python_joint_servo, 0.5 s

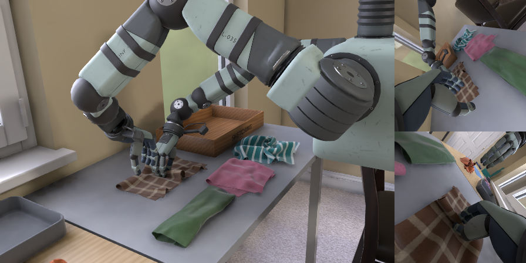R joints 94 2 30 50 -19 -44 -80, 576 20 751, 1 11 -99, -6 99 11, 0, tips 14 38 101, 17 51 104, 3 51 104, -11 49 102. L joints 126 5 -25 91 -67 -26 -65, 492 192 862, 0 -5 -100, -11 99 -5, 40, tips 13 -14 105, 18 -66 106, 3 -66 105, -10 -66 102. Torso joints 642. Base. Camera -79 778 1223, 54 -77 -33, -82 -56 -4
right.servo_j([1.633, 0.036, 0.517, 0.870, -0.339, -0.767, -1.392])
right.gripper.move(0.000)
right.move_thumb(0.014, 0.038, 0.101)
right.move_index(0.017, 0.051, 0.104)
right.move_middle(0.003, 0.051, 0.104)
right.move_ring(-0.011, 0.049, 0.102)
left.servo_j([2.204, 0.081, -0.444, 1.584, -1.176, -0.455, -1.139])
left.gripper.move(0.040)
left.move_thumb(0.013, -0.014, 0.105)
left.move_index(0.018, -0.066, 0.106)
left.move_middle(0.003, -0.066, 0.105)
left.move_ring(-0.010, -0.066, 0.102)
torso.move(0.642)
base.move(0.000, 0.000, 0.000)

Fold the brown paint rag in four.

right.servo_j([1.661, 0.041, 0.508, 0.907, -0.334, -0.756, -1.383])
right.move_thumb(0.015, 0.052, 0.095)
right.move_index(0.017, 0.039, 0.101)
right.move_middle(0.003, 0.045, 0.102)
right.move_ring(-0.011, 0.047, 0.102)
left.servo_j([2.222, 0.090, -0.466, 1.612, -1.185, -0.459, -1.156])
left.move_thumb(0.013, -0.013, 0.105)
left.move_index(0.018, -0.065, 0.106)
left.move_middle(0.003, -0.065, 0.105)
